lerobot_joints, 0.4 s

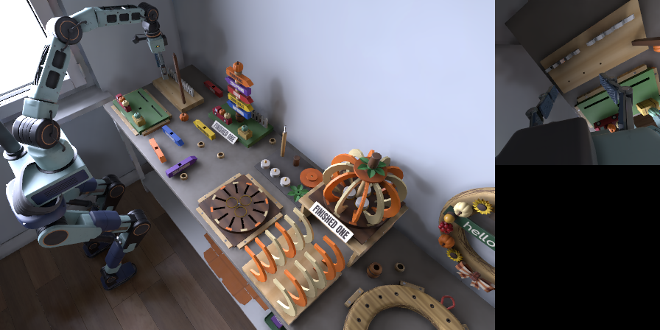R joints -34 48 -28 63 21 74 24, 618 207 115, 0 1 -100, -27 -96 -1, 100. Torso joints 220. Base. Camera 90 -1091 1053, 39 49 -78, 77 -64 -1
{"j1.pos": -33.5, "j2.pos": 47.9, "j3.pos": -27.7, "j4.pos": 63.1, "j5.pos": 21.4, "j6.pos": 73.5, "j7.pos": 23.8, "grip.pos": 72, "t1.pos": 219.8, "forward.pos": 0.0, "left.pos": 0.0, "turn_left.pos": 0.0}

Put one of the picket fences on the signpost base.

{"j1.pos": -27.6, "j2.pos": 56.6, "j3.pos": -23.8, "j4.pos": 45.2, "j5.pos": 20.3, "j6.pos": 80.8, "j7.pos": 13.2, "grip.pos": 79, "t1.pos": 219.8, "forward.pos": 0.0, "left.pos": 0.2, "turn_left.pos": 0.0}
